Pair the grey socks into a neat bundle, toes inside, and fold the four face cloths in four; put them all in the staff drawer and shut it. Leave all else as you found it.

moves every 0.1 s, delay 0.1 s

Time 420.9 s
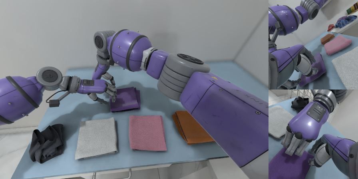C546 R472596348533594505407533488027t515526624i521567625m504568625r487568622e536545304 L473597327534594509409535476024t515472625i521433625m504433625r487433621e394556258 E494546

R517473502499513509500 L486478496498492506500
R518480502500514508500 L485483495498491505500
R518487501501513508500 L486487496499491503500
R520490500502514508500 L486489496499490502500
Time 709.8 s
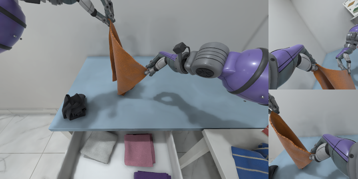C546 R517570345434574511506490599000t515539625i522551626m505551626r487547622e611544274 L481529357549583528431556455000t517462626i521447626m508451626r488453621e404541281 E500546

R511484510507500488500 L494502503499485501500
R510483510507500487500 L494502503498484502500
R509483510507500487500e498485505 L494502503498484502500
R508482510507500488500 L495503503499485501500
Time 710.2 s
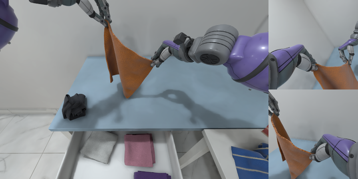C546 R522563350448583520503479598000t515539625i522551626m505551626r487547622e610539276 L477530358539584536442553438000t517462626i521447626m508451626r488453621e401539278 E500546

R508481511507501488500 L496504504499485501500
R508481511507501488500 L496506504499485502500
R507481511507500488500 L496506504499485502500
R507480511507500488500 L497507504498484501500
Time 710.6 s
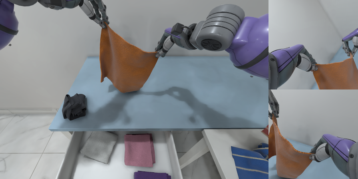C546 R526555355464589529499468595000t515540625i522551626m505551626r487547622e608534279 L475533360528586543456551426000t516462626i521447626m508451626r488453621e400538278 E500546

R506479511507500488500 L497507504498484501500
R505479511507500488500 L497508505499484502500e506497506
R504480512507500488500 L497508505499485502500
R504481511507500489500e495486504 L498506504499486502500
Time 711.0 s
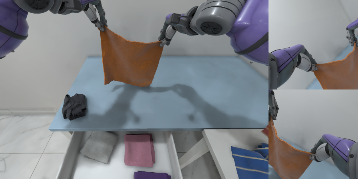C546 R529546360480590539492459591000t515540625i522551626m505551626r487547622e604529282 L473536362516587546474549417000t516462626i521447626m508451626r488453621e403537281 E500546

R503483509506500491500 L499506504499488501500
R502486507504500493500 L500505503499491501500
R501492505503500495500 L499505502499494501500
R500495503 L499501501500497501500
